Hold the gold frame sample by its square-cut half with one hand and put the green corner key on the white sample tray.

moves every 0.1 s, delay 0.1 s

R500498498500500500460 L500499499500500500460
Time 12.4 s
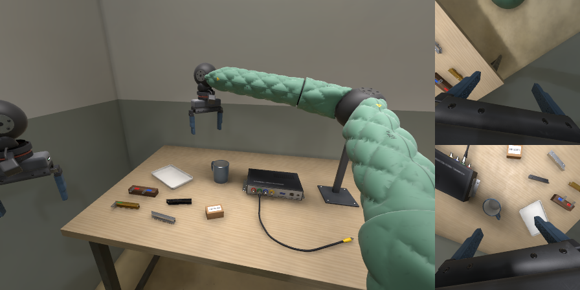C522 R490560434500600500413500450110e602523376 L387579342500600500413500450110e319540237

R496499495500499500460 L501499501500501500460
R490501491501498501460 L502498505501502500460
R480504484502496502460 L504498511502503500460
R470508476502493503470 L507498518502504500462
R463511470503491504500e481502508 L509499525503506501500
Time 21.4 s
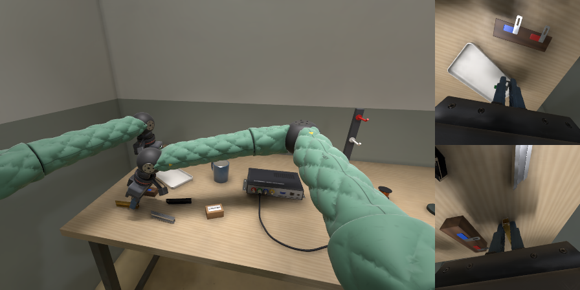C523 R422619390457590507484500401013e570549388 L431605434502599511401501516009e378553311

L524518510498500500500e538513520
L519520506499500500500
L511518502
L506517500
L503512500
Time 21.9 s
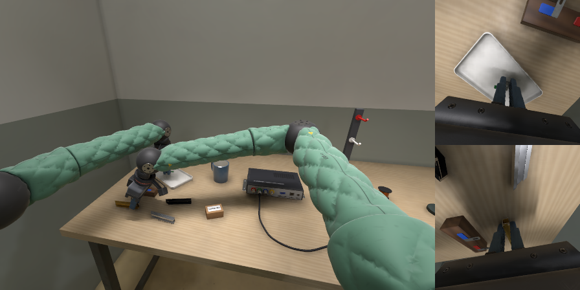C523 R422619389457590507484500401013e570549388 L443616439502600508401500516009e391559318

L501507499
hold
L500499498
hold
hold
hold
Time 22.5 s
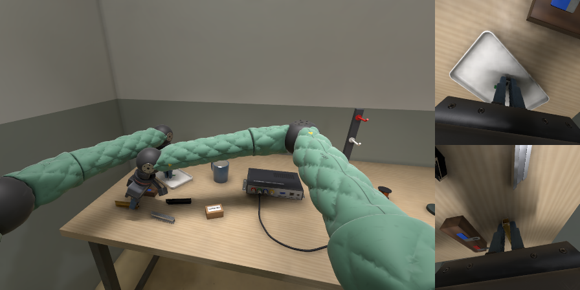C523 R422619389457590507484500401013e570549388 L444619439502600508401500516009e391560318

hold
hold
L499498498
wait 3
R500498499500500500527 L500498499500500500519
hold
hold
L500498498
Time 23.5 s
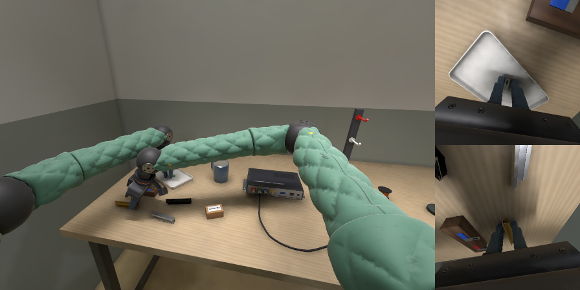C523 R422619390457590507484500401030e570550388 L443619439502600508401500516027e391560318

R499498498
R499493498 L500494498
R500486499 L500490498
R500475499 L500482498
R501466498 L500476498
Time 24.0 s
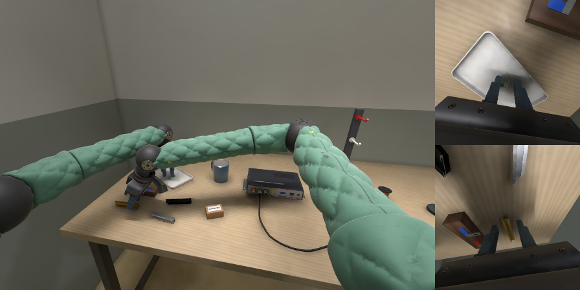C523 R422614390457590507484500401040e571547388 L444616439502600508401500516028e391559318

R502457497 L499467499e511486504
R504454498 L499462498
R505461498 L499459498
R504474498 L500465497
R502488498 L500473498
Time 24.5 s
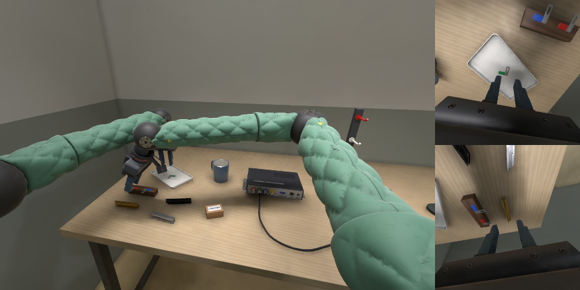C522 R424595389457590507484500401040e573540387 L443598439502600508401500516028e391549318

Re497500501 L500483499
L499490499
hold
hold
hold
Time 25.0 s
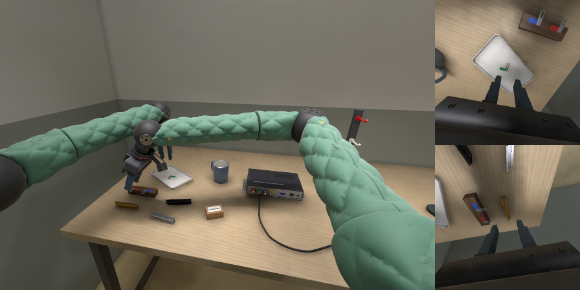C523 R424596389457590507484500401040e573540387 L443595439502600508401500516028e392547318

hold
hold
hold
hold
hold
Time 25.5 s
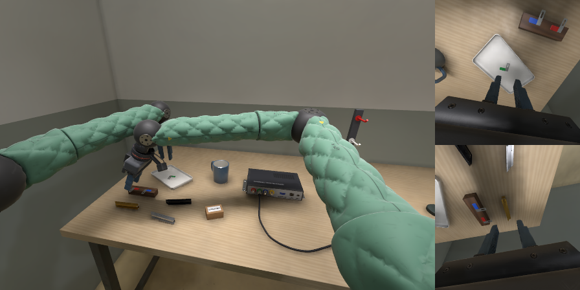C523 R424595389457590507484500401040e573540387 L443595439502600508401500516028e392547318

hold
hold
hold
hold
hold
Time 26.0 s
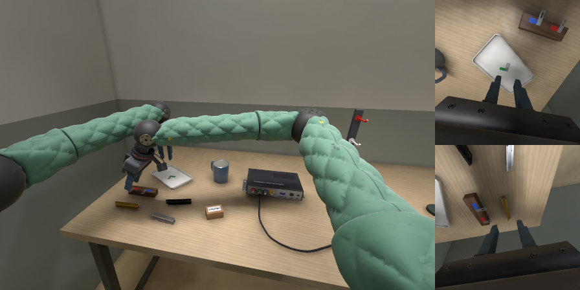C523 R424595389457590507484500401040e573540387 L443595439502600508401500516028e392547318

done
